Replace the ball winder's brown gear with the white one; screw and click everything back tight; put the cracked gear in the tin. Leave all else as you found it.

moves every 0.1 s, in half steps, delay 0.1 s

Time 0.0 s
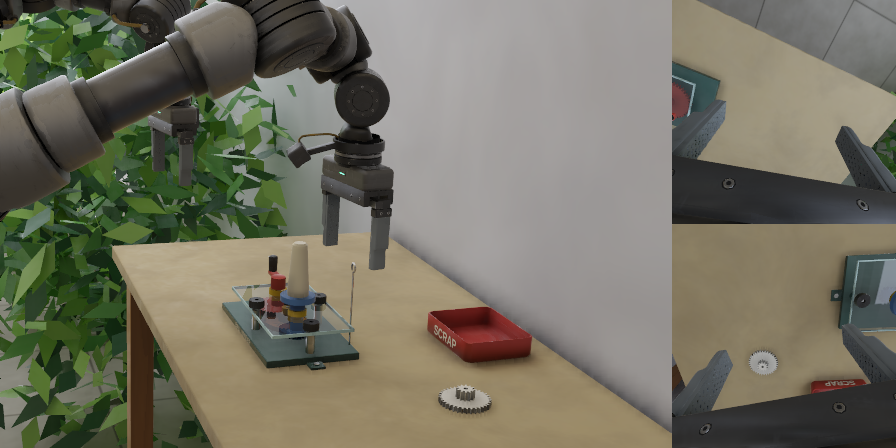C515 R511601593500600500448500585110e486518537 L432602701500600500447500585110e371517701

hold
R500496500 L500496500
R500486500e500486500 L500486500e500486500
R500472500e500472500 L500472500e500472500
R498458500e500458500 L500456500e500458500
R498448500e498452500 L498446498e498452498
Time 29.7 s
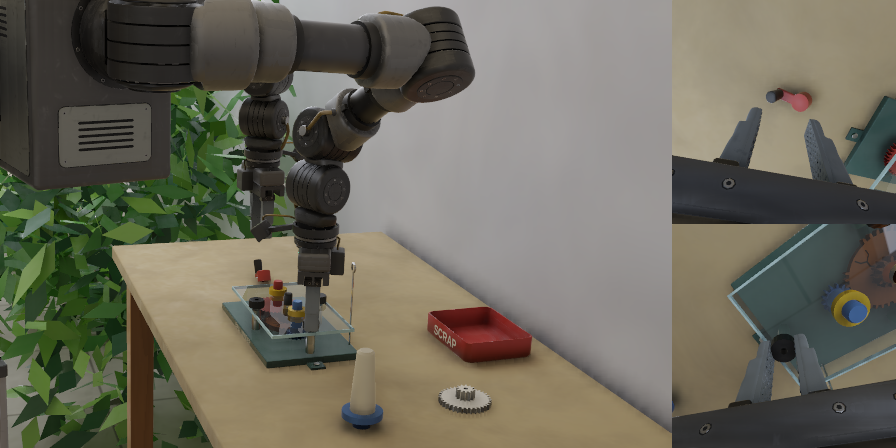C515 R498640626500600500477500597022e532531595 L470631722500600500542499409044e419534737

R500500500502464500500
hold
hold
hold
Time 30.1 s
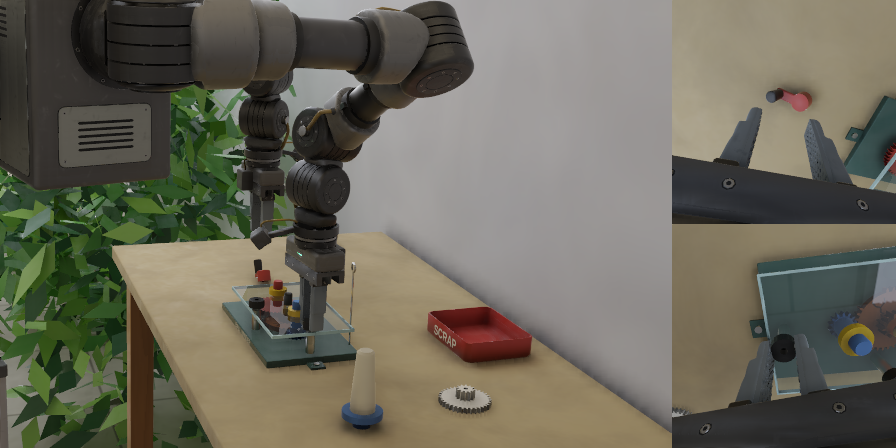C515 R498640626500600500453500588022e532530596 L470631722500600500542499409044e419534737

R500500500500500500511
hold
hold
hold
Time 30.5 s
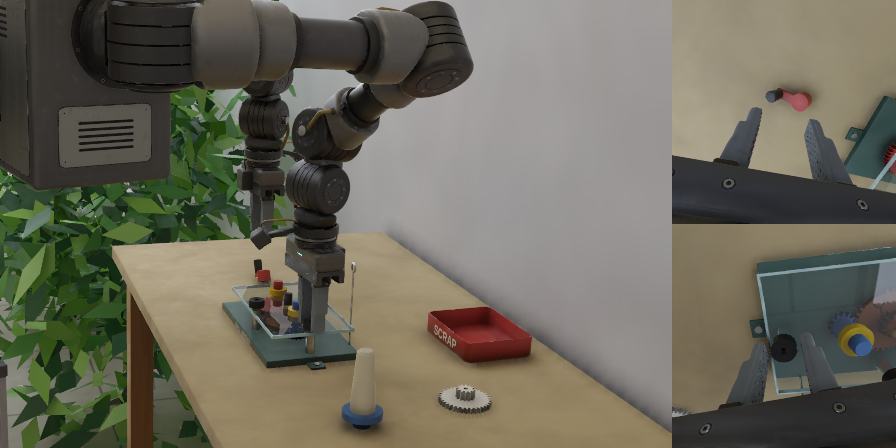C515 R498640627500600500453500588033e532530596 L470631722500600500542499409044e419534737

R498500500502526500500
R498500500502574500500
R500500500500614500500
R500500500500630500500
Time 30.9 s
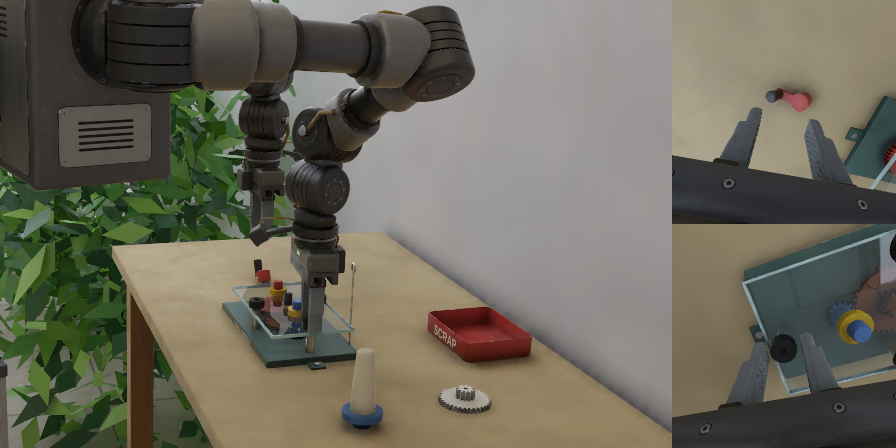C515 R497640627500600500482500598033e533531595 L470631722500600500542499409044e419534737

R500500500500632500500
R500500498500630500500
R500498500500630500500e504520488
R500500500500630500500
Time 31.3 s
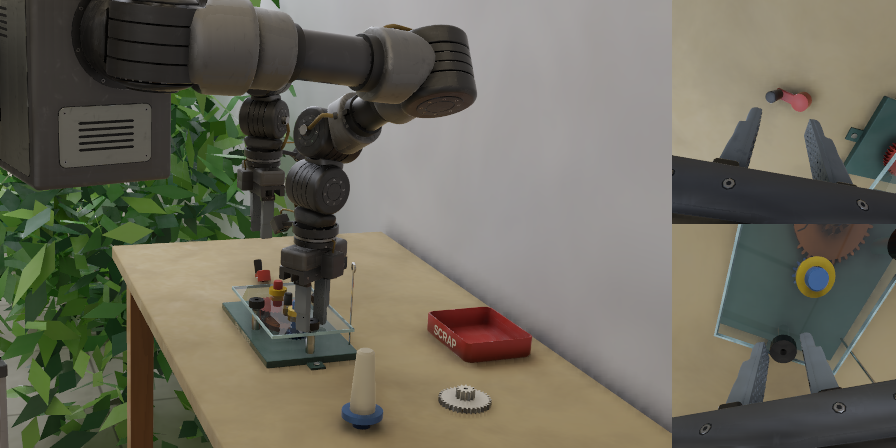C515 R497640626500600500566500575033e534537591 L470631722500600500542499409044e419534737

R500500500500630500500
R500500500500632500500
R500500500500632500500e501520490
R500500500500630500500
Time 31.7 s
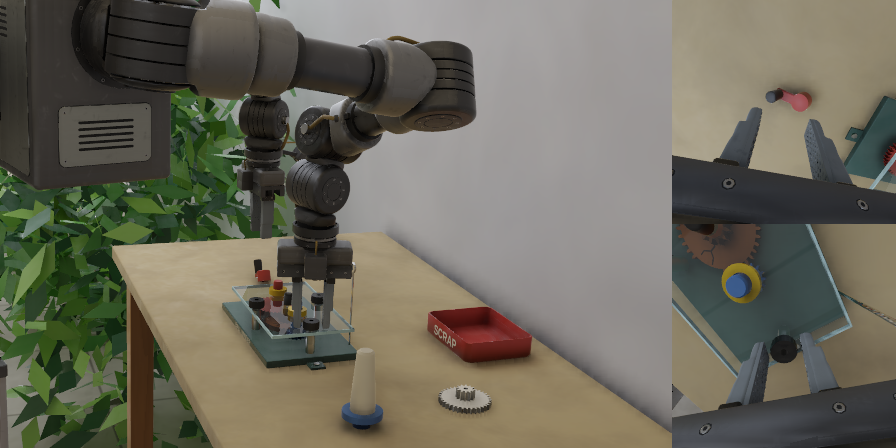C515 R497640627500600500599500485033e535542588 L470631722500600500542499409044e419534737

R500500500500630500500
R500500500500630500500
R498500500500630500500e500506498
R500500500500630500500e499490506
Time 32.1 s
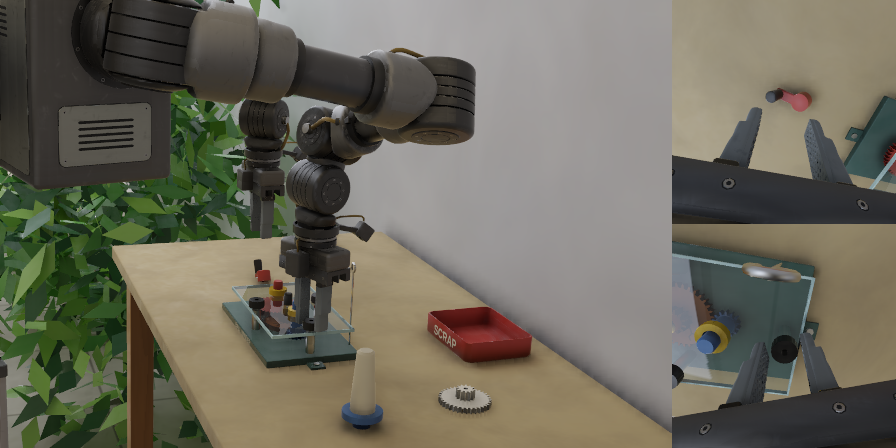C515 R498640627500600500551500414033e535546586 L470632722500600500542499409044e419534737

R500500500500632500500
R500500500500630500500e500496502
R498500498500630500500e500496502
R500498498500630500500
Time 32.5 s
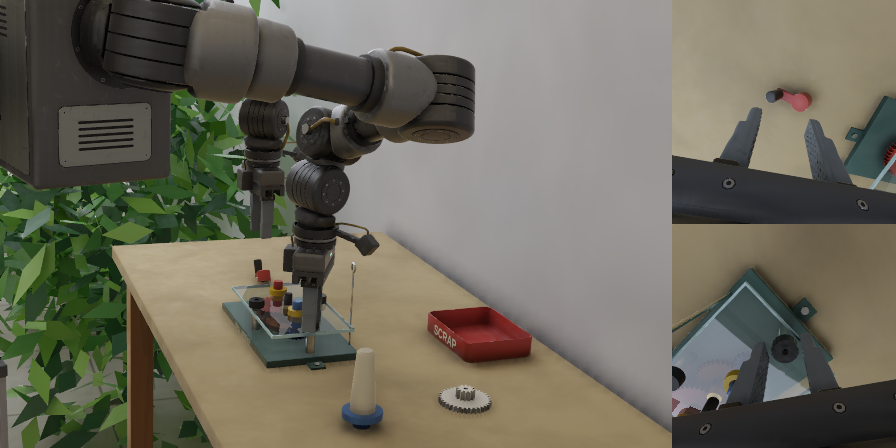C515 R497640627500600500465500406033e535544587 L470631722500600500542499409044e419534737

R500500500500630500500e500502500
R500500500500632500500e499496504
R500500500500630500500
R500498500500630502500e498504500
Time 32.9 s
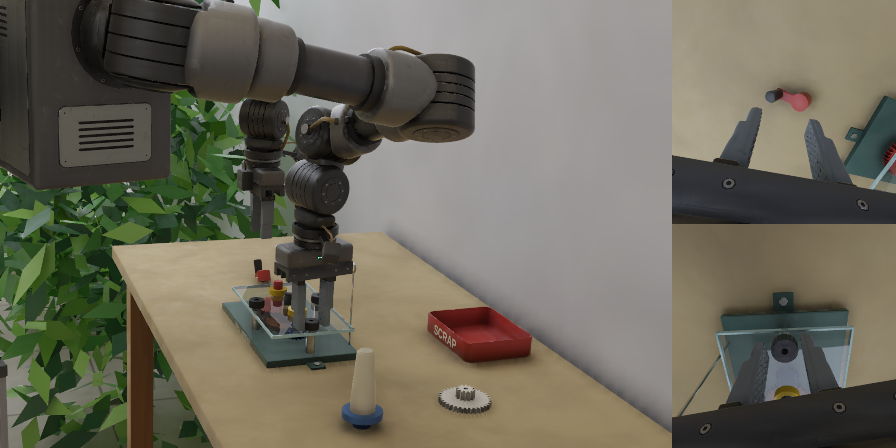C515 R497640627500600500405501468033e535545587 L470631722500600500542499409044e419534737

R500500500500630502500e502492500
R500500500500632500500
R500500498500606500467
R498500500500558500500
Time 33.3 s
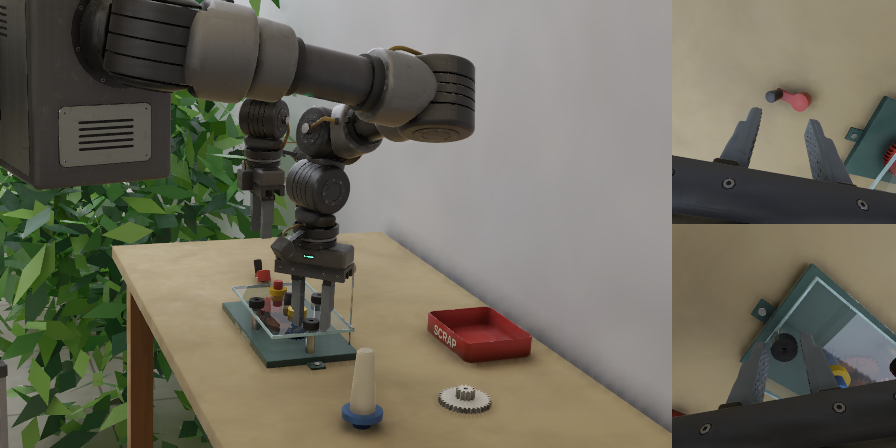C515 R497640627500600500410500543033e535545587 L470631722500600500542499409044e419534737

hold
R500500500500502500500
hold
hold
R500500500500474500500
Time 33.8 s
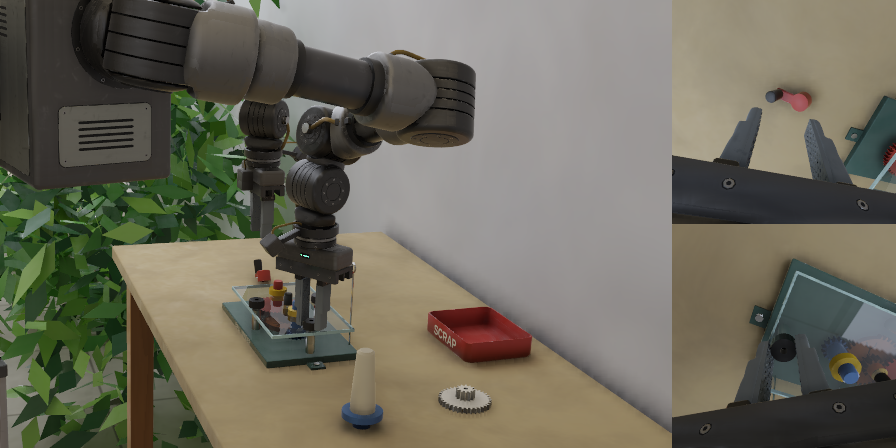C515 R498640627500600500417500556023e535546586 L470631722500600500542499409044e419534737

R500500500500426500500e501484506
R500500500500386500500
R500500500500370500500
R500500500500370500500e498476512
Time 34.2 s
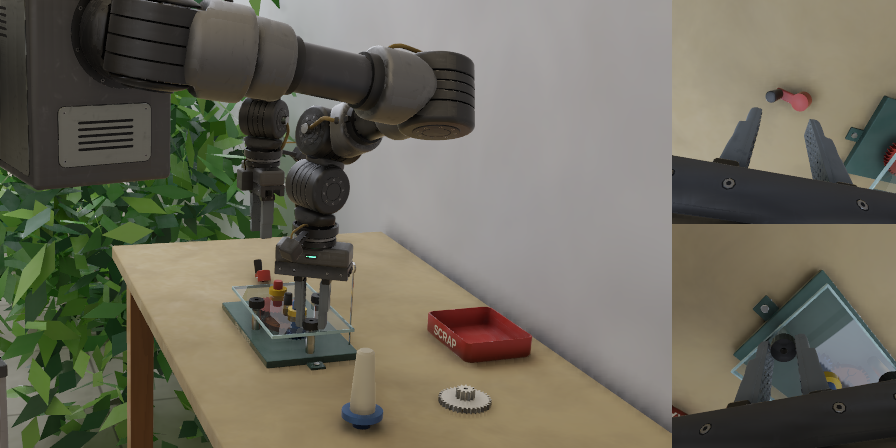C515 R497640627500600500400500495023e535543588 L470631722501600500542499409044e419534737

R500500500500370500500
R500500500500370500500
R500500500500370500500e498476512
R502500500500370500500
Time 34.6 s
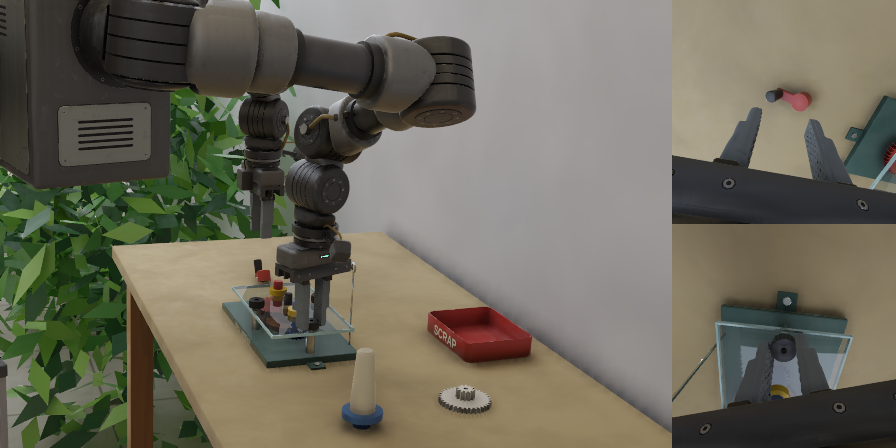C515 R497640627500600500440500420023e535539590 L470631722500600500542499409044e419534737

R502500500500368500500
R502500500500368500500e494474515
R502500500500368500500
R502500500500370500500
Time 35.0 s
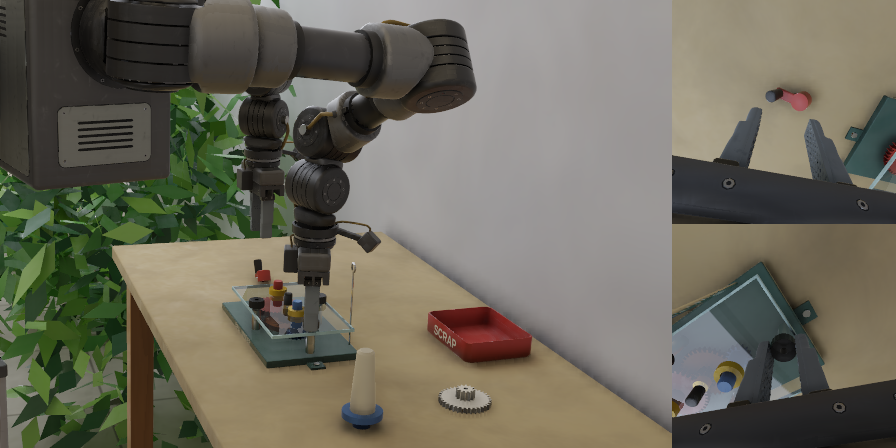C515 R497640626500600500526500403023e534534593 L470631722501600500542499409044e419533737

R502500500500370498500
R502500502500370498500e499494504
R502500502500370500500
R502500502500368500500e503504496
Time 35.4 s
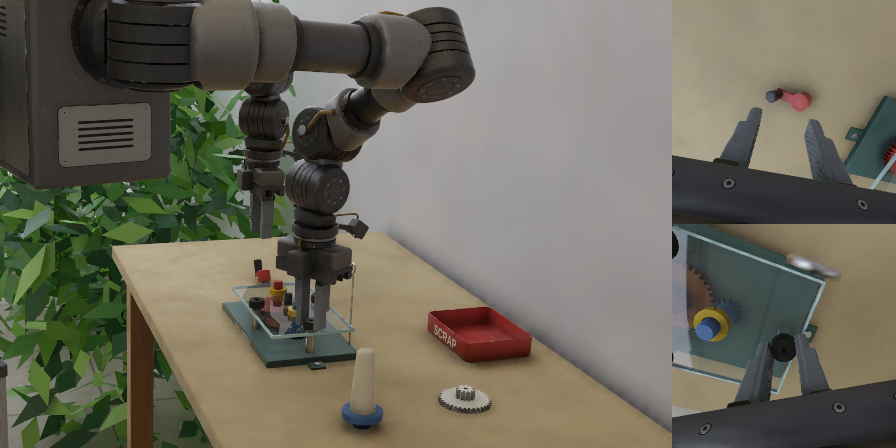C515 R497640626500600500586500449023e533532594 L470632722500600500542499409044e419534737

R502500502500368500500
R500500502502368500500e500496500
R500500502502370498500e500506498
R500500502500368500500
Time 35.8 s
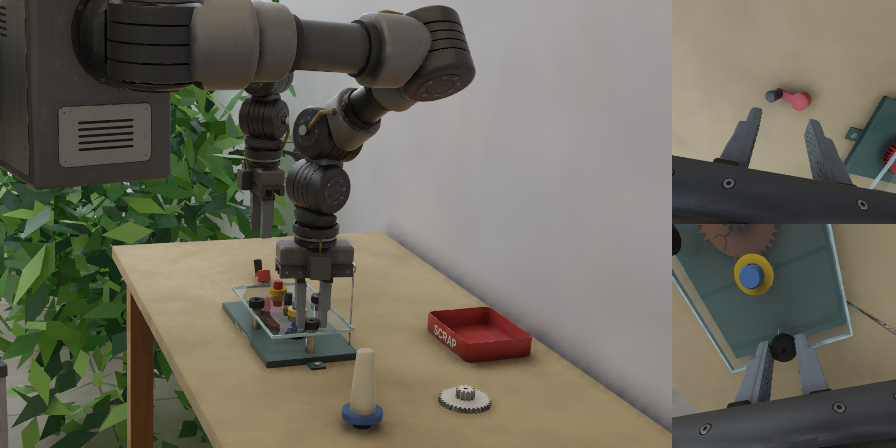C515 R497640626500600500589500545023e533532594 L470631722500600500542499409044e419534737

R500500502500368500500e500502500
R500500502502370500500e500502498
R500500502502370500500
R500500502502368500500
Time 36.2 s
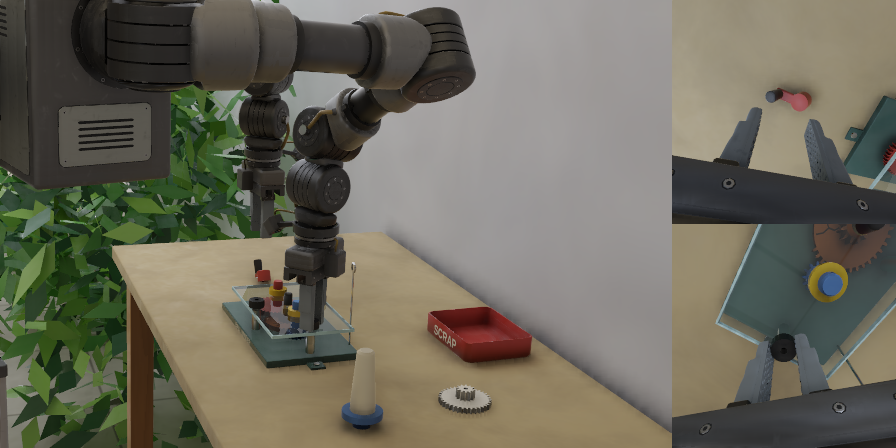C515 R498640626500600500532500595023e533532594 L470631722500600500542499409044e419534737

R498500502500370500500
R498500502500396500500
R498500500502444500500
hold
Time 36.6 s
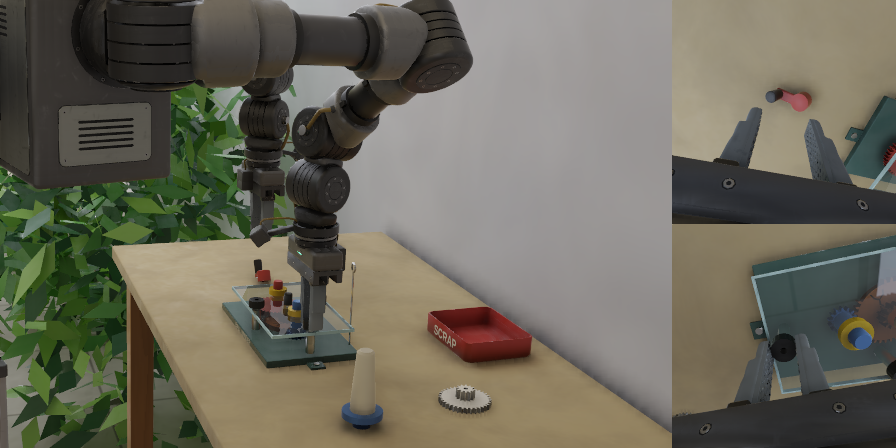C515 R498640626500600500456500590023e532529597 L470631722500600500542499409044e419534737

hold
hold
R498500500500500500510
hold
hold
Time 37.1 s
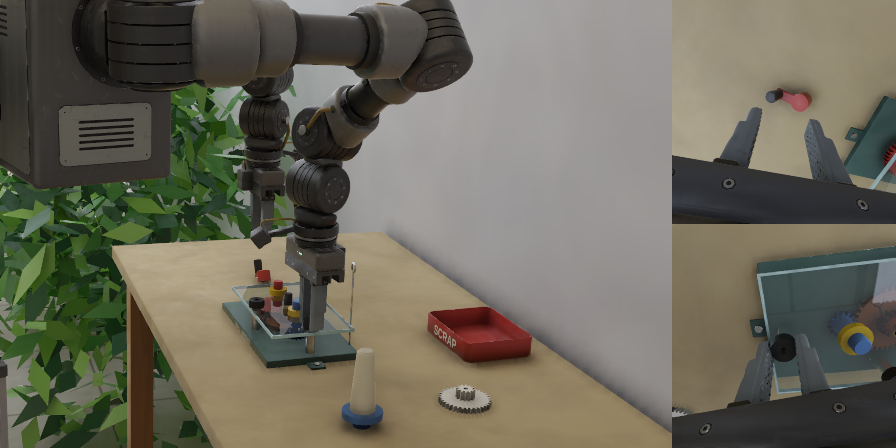C515 R498640626500600500453500588023e532528597 L470631722500600500542499409044e419534737

hold
R502500500502526500500
R502500500502574500500
R500500498500612500500e508516487
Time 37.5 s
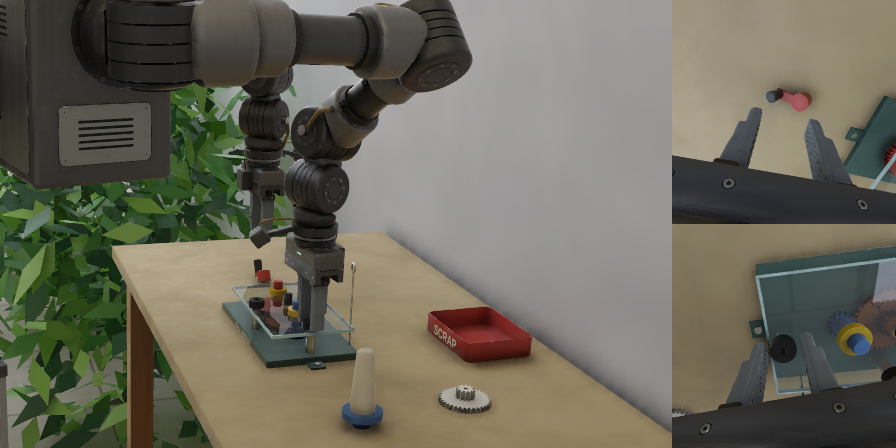C515 R497640627500600500464500593033e532530596 L470631722501600500542499409044e419534737

R500500500500628500500
R500500500500632500500
R500500500500632500500
R500500500500632500500
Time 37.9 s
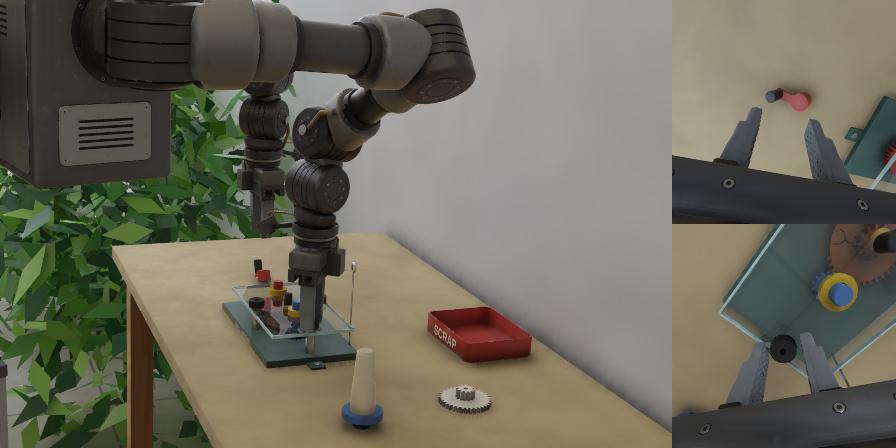C515 R497640627500600500547500588033e534534593 L470631722501600500542499409044e419534737

R500500500500630500500e503520490
R500500500500630500500
R500500500500630500500
R500500500500632500500
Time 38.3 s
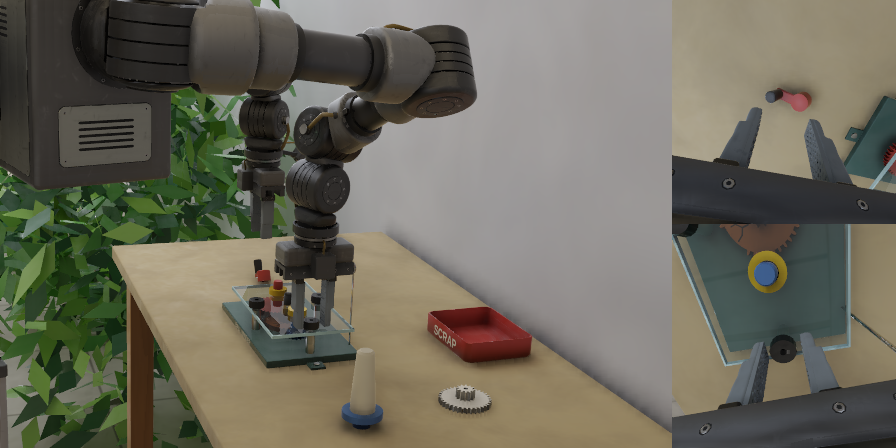C515 R498640626500600500595500530033e534537591 L470632722500600500542499409044e419534737

R500500500500630500500e504518488
R500500500500630500500
R500500500500632500500
R498500498500632500500
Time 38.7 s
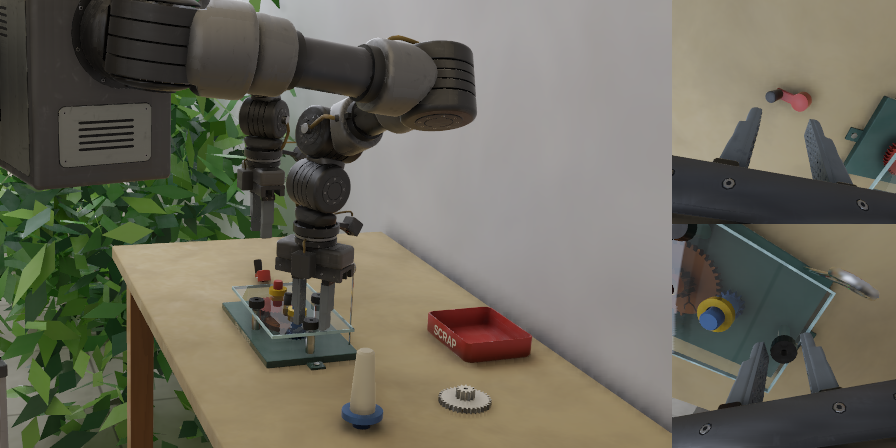C515 R498640627500600500583500445033e535541588 L470631722500600500542499409044e419534737

R500500500500630500500
R498500500500630500500e500498502
R500500500500630500500
R500498500500632500500e498502502
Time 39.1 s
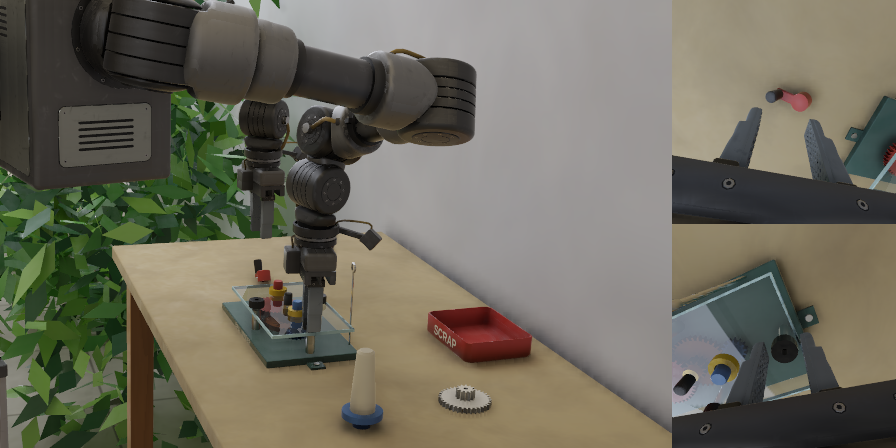C515 R497640626500600500509500400033e535545586 L470631722500600500542499409044e419534737

R500500500500632500500e500498502
R500500500500630500500e499494504
R500500500500630500500
R500500500500632502500e500498500
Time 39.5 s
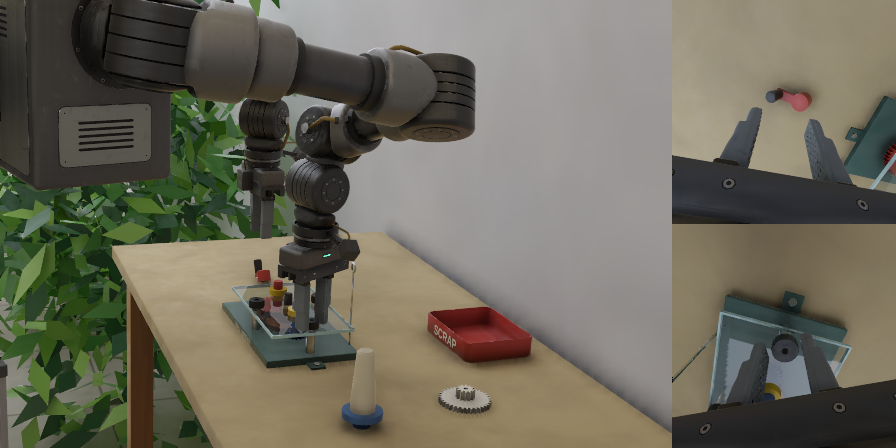C515 R497640627500600500421500439033e535545587 L470631722500600500542499409044e419534737

R500500500500630502500e502492500
R500498500500630500500
R498500498500630500500
R498500498500604500467e499516494
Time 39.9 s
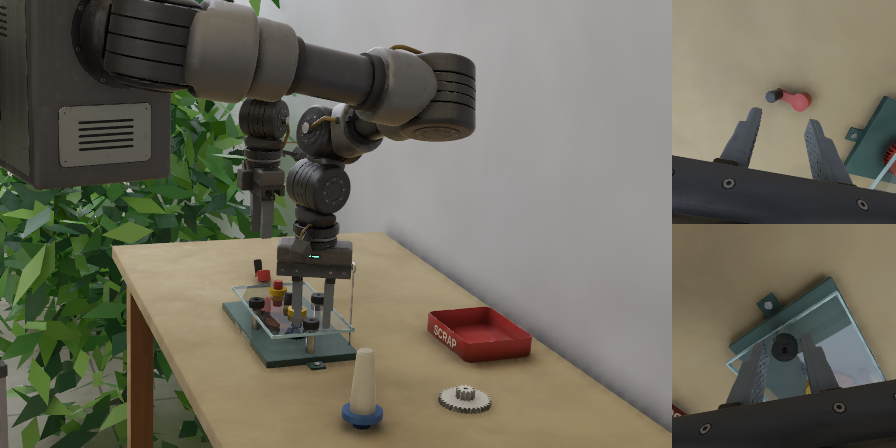C515 R498640627500600500401500512033e535545587 L470631722500600500542499409044e419534737

R500500498500558500500
hold
hold
hold
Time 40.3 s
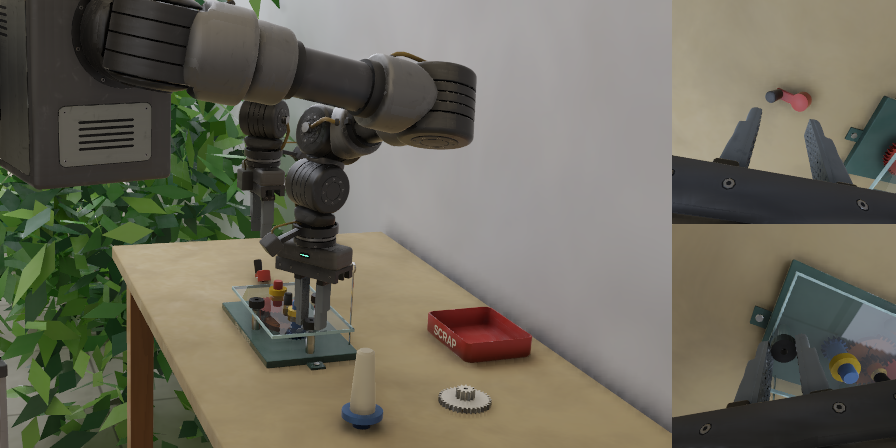C515 R497640626500600500417500556023e535547586 L470631722500600500542499409044e419534737

hold
R500500500500474500500
R500500500500426500500
R500500500500388500500e501480508
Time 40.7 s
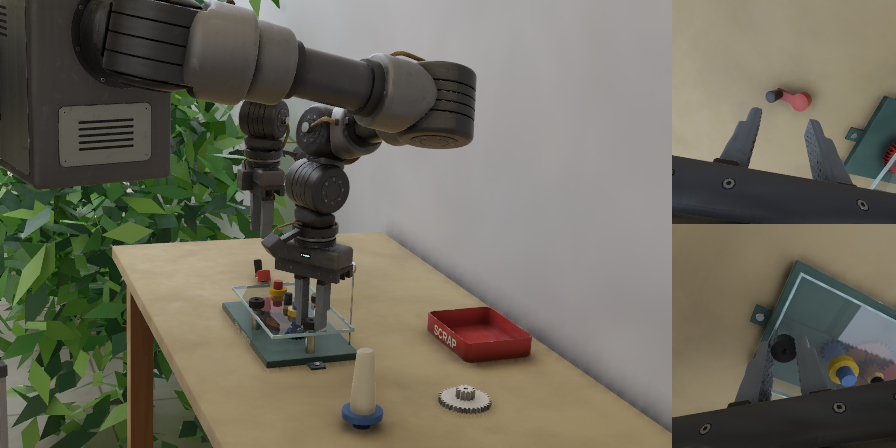C515 R497640626500600500407500538023e535546586 L470631722500600500542499409044e419534737

R500500500500372500500
R500500500500368500500
R500500500500370500500e498474514
R500500500500370500500
